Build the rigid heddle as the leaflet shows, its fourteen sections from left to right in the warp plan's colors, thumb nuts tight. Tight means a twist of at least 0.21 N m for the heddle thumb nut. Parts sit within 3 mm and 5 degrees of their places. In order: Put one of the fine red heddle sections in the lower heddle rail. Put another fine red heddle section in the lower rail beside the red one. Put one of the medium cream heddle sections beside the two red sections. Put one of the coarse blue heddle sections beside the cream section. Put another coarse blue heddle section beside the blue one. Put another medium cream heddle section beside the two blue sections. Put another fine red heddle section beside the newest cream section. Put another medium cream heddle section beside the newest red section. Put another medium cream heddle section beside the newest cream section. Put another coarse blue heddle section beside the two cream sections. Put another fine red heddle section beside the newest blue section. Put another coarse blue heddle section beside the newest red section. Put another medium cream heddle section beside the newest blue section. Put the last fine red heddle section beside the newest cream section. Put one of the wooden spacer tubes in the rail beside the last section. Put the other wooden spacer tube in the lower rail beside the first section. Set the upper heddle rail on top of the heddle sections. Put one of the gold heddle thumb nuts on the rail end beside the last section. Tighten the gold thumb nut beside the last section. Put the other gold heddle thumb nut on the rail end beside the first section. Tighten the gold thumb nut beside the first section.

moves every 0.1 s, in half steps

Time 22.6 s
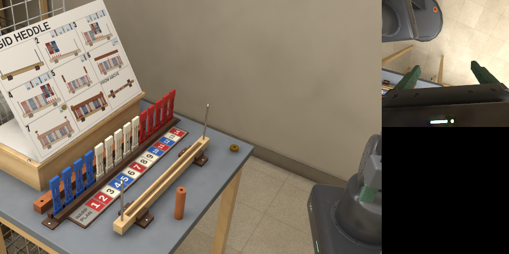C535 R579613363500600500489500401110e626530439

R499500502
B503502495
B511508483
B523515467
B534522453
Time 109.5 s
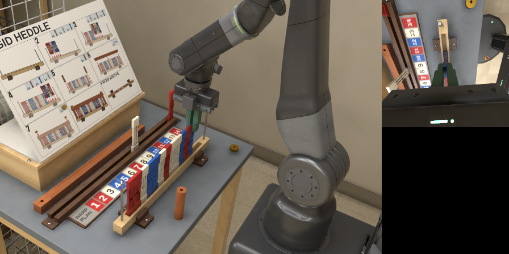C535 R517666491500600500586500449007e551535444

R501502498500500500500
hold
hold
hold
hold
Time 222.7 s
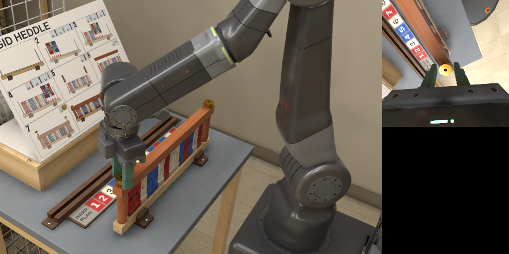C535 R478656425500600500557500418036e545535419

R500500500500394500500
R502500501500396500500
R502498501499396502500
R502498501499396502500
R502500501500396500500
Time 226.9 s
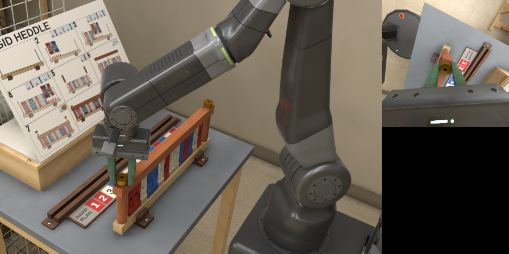C535 R477656425500600500401500514027e545535419

R502498501500604500500
R502498501500606500500
R502498501500600500510
R502498501500566500509
R502498501500532500500
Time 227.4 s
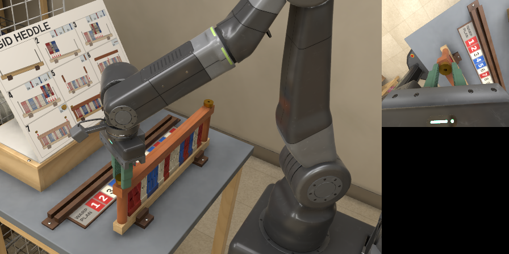C535 R477657425500600500445500584027e545535419

hold
hold
R502500501500500500500
hold
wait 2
R502498501500456500500
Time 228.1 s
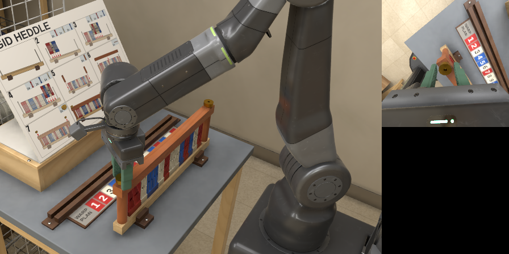C535 R477656425500600500450500586036e545535419

R502498501500414500500
R502498501500396500500
R502500501500396500500
R502500501500396500500
R502500501500396500500
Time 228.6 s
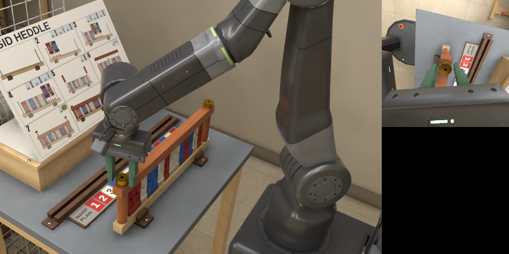C535 R477656425500600500403500525036e545535419

R502498501500394500500
R502498501500394500500
R502498501500396500500
R502500501500396500500
R502500501500396500500
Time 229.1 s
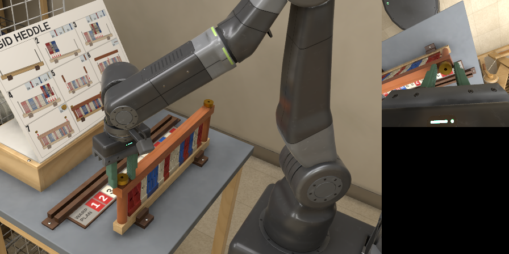C535 R477656425500600500432500427036e546535419

R502500501500396500500
R502498501500394500500
R502498501500394500500
R502498501500396500500
R502500501500396500500
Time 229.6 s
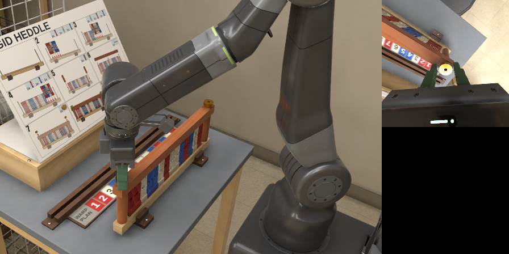C535 R477656425500600500513500401036e546535419

R502500501500396500500
R502500501500396500500
R500498500500394500500
R500498500500394500500
R502500501500396500500
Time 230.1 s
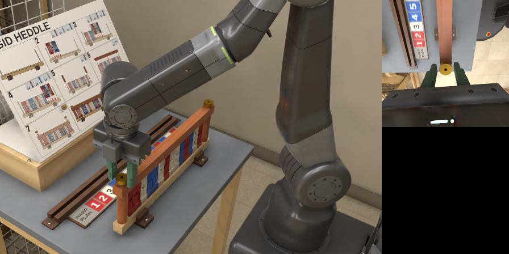C535 R477656425500600500593500464036e545535419

R502500501502396501500
R502498501502396501500
R502498501500396500500
R502500501500394500500
R502500501500394500500
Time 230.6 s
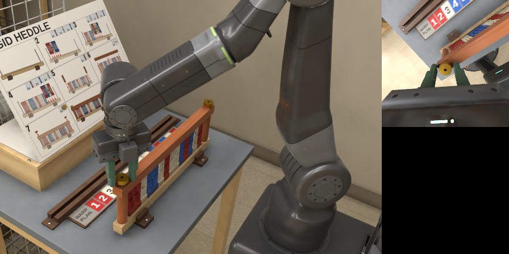C535 R477656425500600500583500556036e545535419

R502498501500396500500
R502498501500402500464
R502500501500432500500
R502500501500468500500
R502500501500490500500
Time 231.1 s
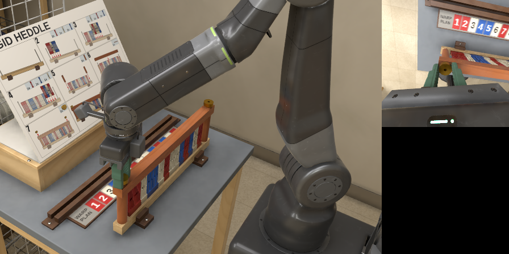C535 R477656425500600500528500596027e545535419

hold
hold
hold
hold
R502498501500544500500
R502498501500586500500
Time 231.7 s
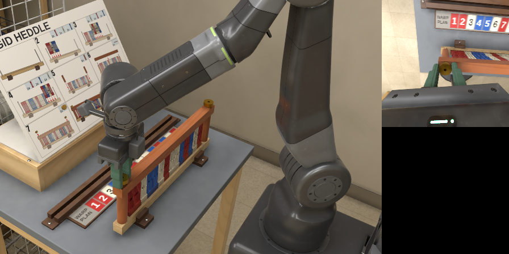C535 R477656425500600500537500593027e545535419

R502498501500604500500
R502498501500604500500
R502498501500604500500
R502498501500604500500
R502498501500606500500
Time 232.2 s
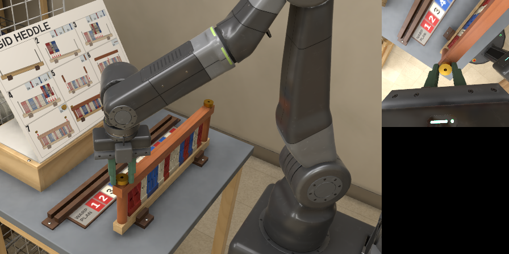C535 R477656425500600500597500523027e545535419

R502498501500606500500
R502498501500604500500
R502498501500604500500
R502498501500606500500
R502498501500606500500
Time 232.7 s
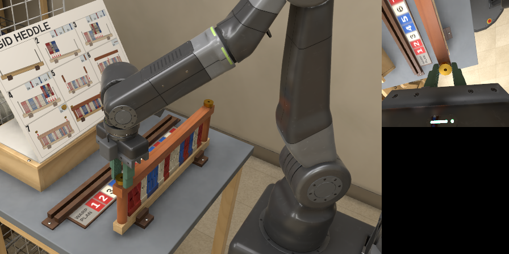C535 R477656425500600500566500425027e545535419

R502498501500604500500
R502498501500604500500
R502498501500604500500
R501498503500606500500
R501498503500606500500
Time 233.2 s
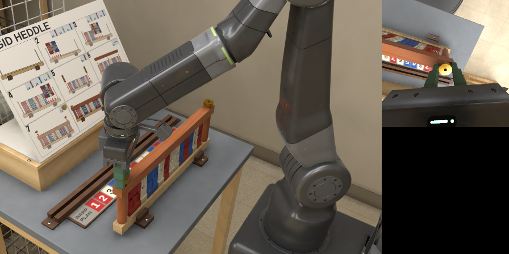C535 R477657425500600500476500403027e545535419

R501498503500604500500
R501498503500604500500
R501498503500606500500
R501498503500606500500
R501498503500604500500
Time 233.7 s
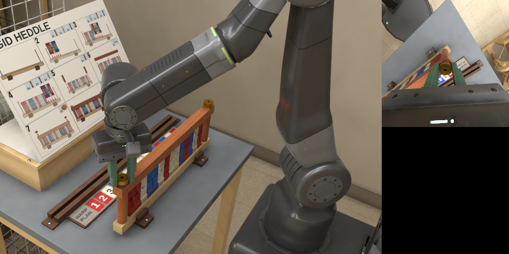C535 R477657425500600500410500457027e545535419

R501498503500604500500
R501498503500604500500
R501498503500606500500
R501498503500606500500
R501498503500604500500
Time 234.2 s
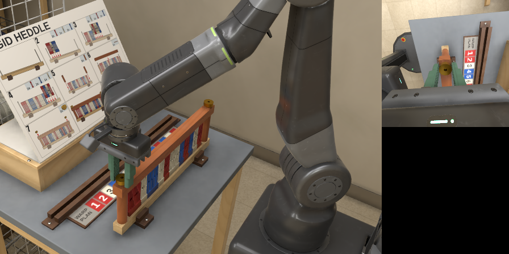C535 R477657425500600500419500558027e545535419

R501498503500598500510
R503498504500568500509
R504498502500532500500
R504498502500510500500
hold
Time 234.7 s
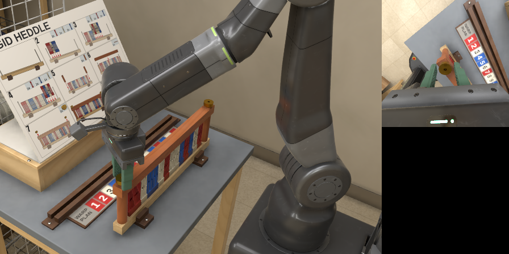C535 R477656425500600500450500586036e546535419

R502498501
hold
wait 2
R502500501500458500500
R502500501500414500500
R502498501500396500500
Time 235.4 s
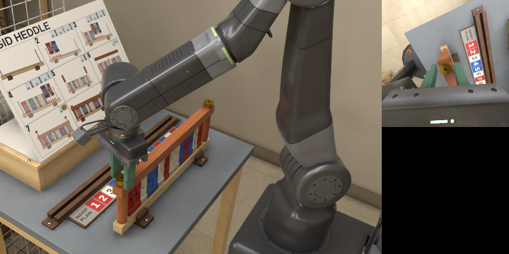C535 R477656425500600500426500567036e546535419

R502498501500396500500
R502498501500396500500
R502500501500394500500
R502500501500394500500
R502500501500396500500
